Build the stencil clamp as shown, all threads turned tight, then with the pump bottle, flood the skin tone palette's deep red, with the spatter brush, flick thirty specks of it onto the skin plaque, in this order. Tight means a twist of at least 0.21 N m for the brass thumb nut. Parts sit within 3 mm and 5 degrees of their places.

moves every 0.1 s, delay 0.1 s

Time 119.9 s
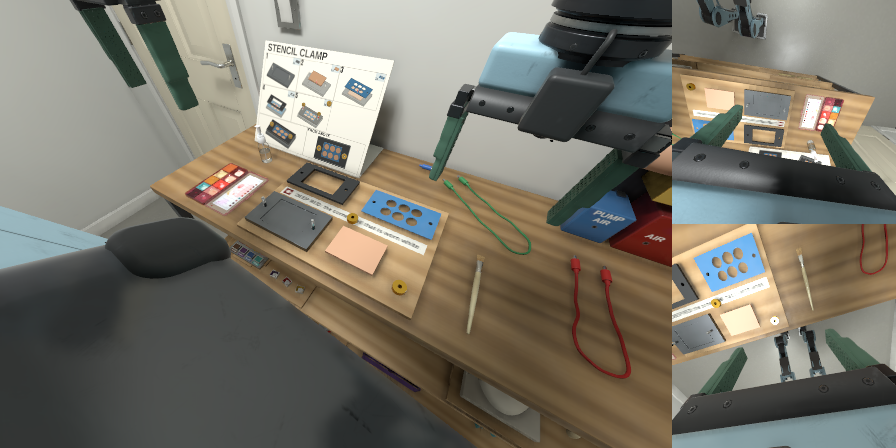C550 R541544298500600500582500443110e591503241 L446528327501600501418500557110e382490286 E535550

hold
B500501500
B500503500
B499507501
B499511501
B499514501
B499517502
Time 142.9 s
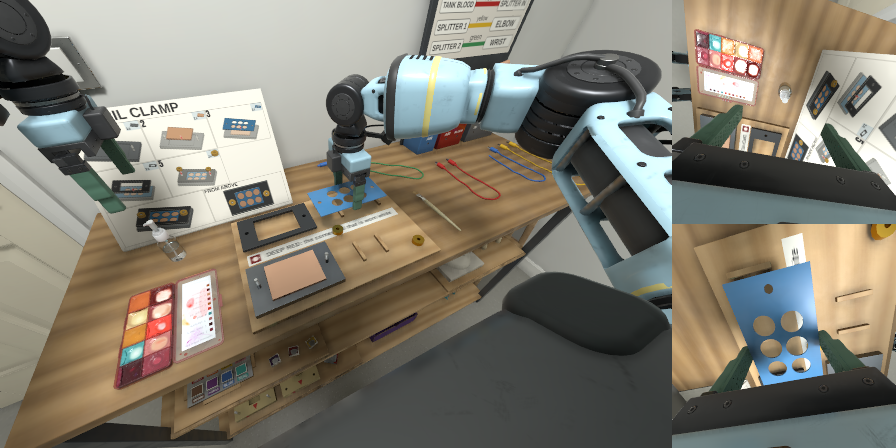C546 R504590359500600501543500410091e573526326 L408559330500600500456500590110e396528258 E476546

R472500452
R471499453
R472500453
R472500453e475491498
R473501455
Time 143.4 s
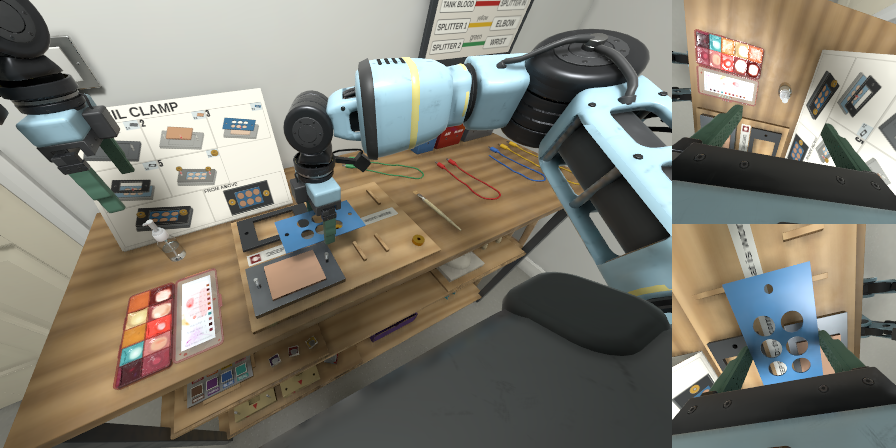C546 R489590333501600500543500410091e565522326 L408559330500600500455500590110e396528258 E476546

R476505461
R482509469
R489511482
R496511494
R500507499
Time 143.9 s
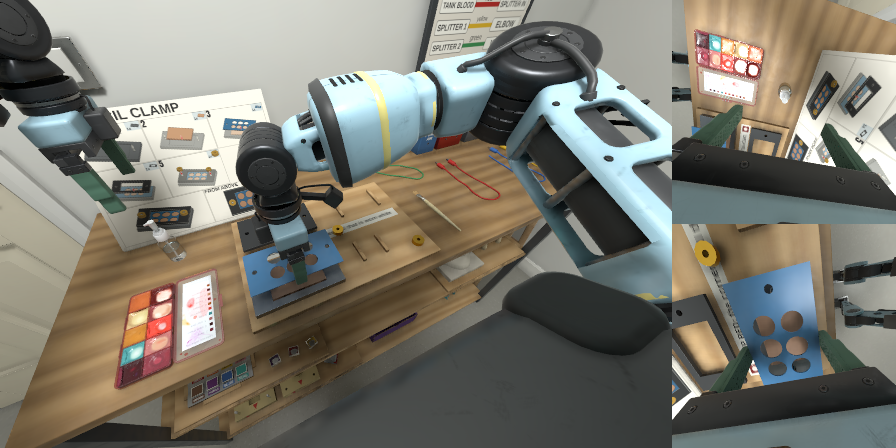C546 R478593314501600500543500410091e552521325 L408559330500600500455500590110e396528258 E476546

hold
hold
hold
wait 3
R500503500501501500500
R499507499
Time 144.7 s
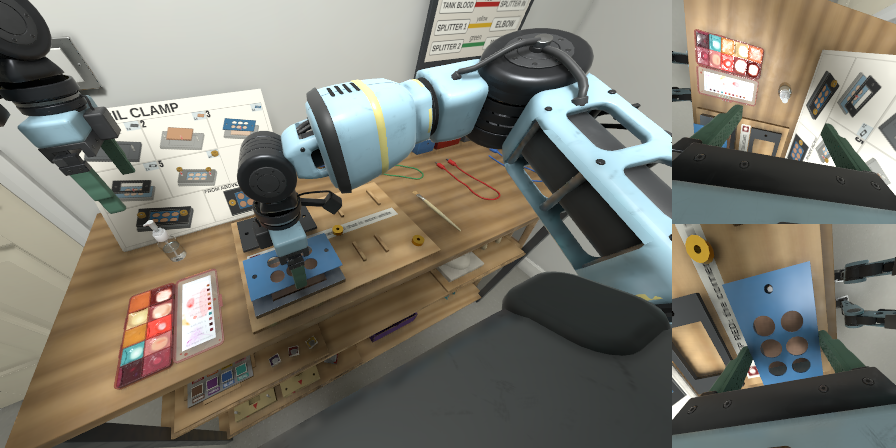C546 R478595314500600500542499409091e552522325 L408559330500600500455500590110e396528258 E476546

R499510499
R500511500
R501511500e499501500
R500510500e498501500
R500509500
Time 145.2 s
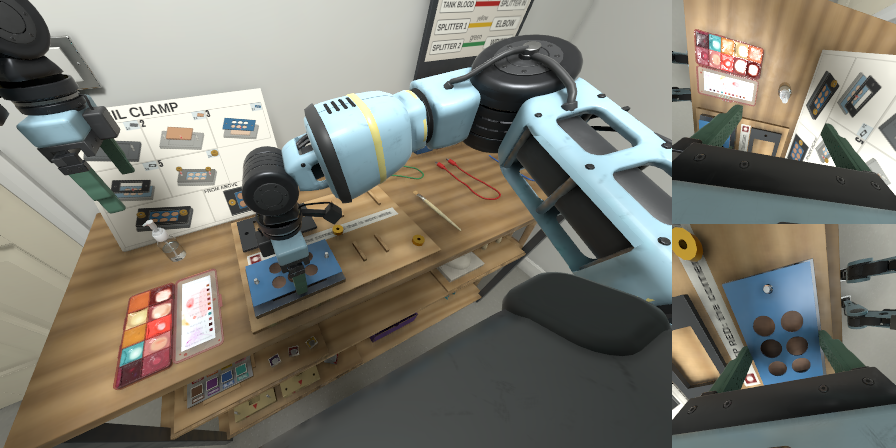C546 R478600313501600500542500409091e551523325 L408559330500600500455500590110e396528258 E476546

R499508500
R500505500
hold
hold
R500500500501500500511
hold
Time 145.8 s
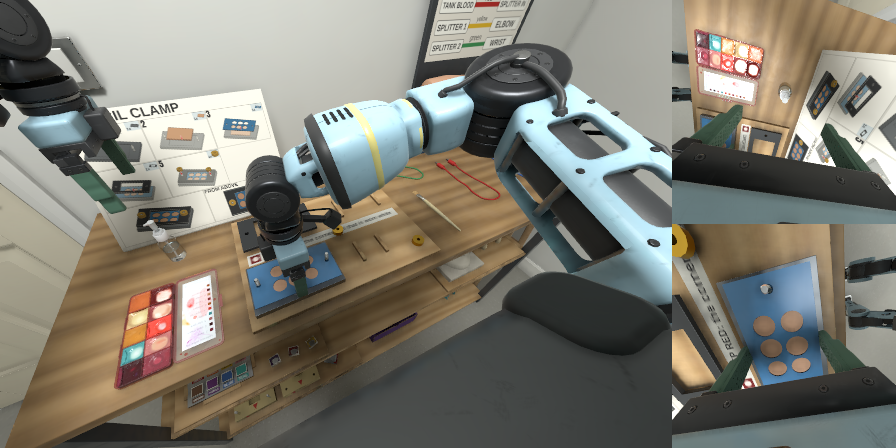C546 R478603314500600500542500409091e550525326 L408559330500600500455500590110e396528258 E476546

hold
hold
R500499500
R500493500
R499485502
R495476508499500500503
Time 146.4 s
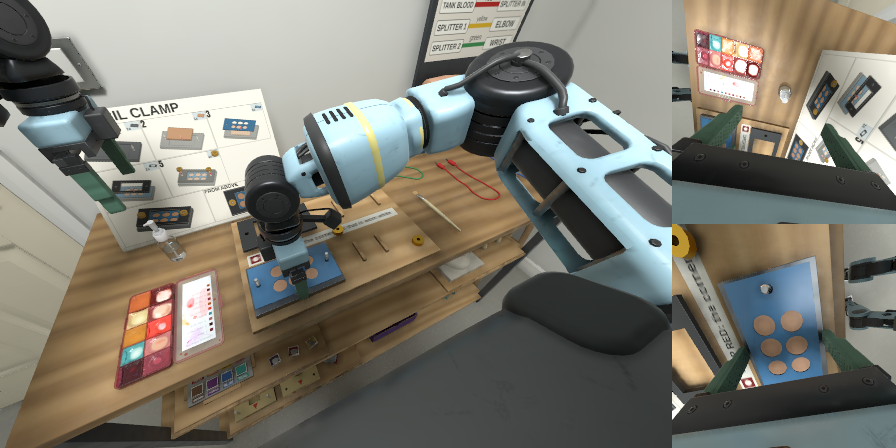C546 R478602314500600501542501409102e550524326 L408559330500600500455500590110e396528258 E476546

R490473517499500500504
R482480530
R475490541500500500503
R471497547e471509496
R471500547e468511494
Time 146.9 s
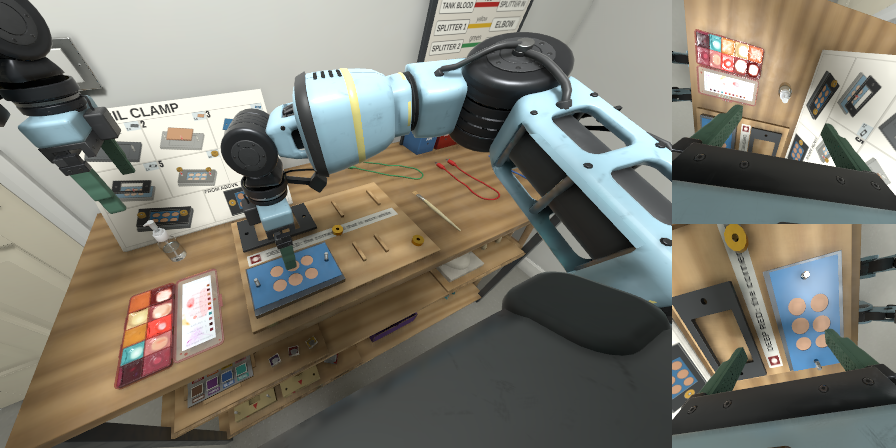C546 R470591326500600500542500409109e546523325 L408559330500600500455500590110e396528258 E476546

R475502540500500500500e468512493
R481505531
R488507521
R493508512
R497504506
